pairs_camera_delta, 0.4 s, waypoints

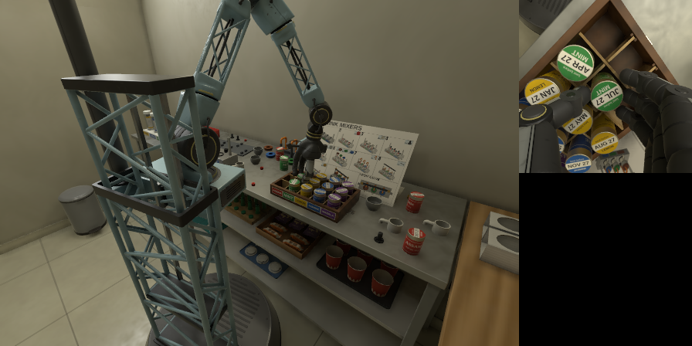R 189 11 1013, -13 84 52, -5 -53 85, 42, tips 0 -32 175, 30 27 177, 0 33 178, -30 28 177. Base. Camera 1367, -3 -89 -46

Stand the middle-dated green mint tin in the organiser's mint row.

position x=+0 y=+3 z=+2 rotation rx=+0.1 ry=+0.1 rz=-0.1 grip=-10 thumb thumb_x=+0 thumb_y=+3 thumb_z=+0 index index_x=+0 index_y=+0 index_z=+0 middle middle_x=+0 middle_y=-6 middle_z=-1 ring ring_x=+0 ring_y=+0 ring_z=+0 | base forward=+0 left=+0 turn_left=+0.0
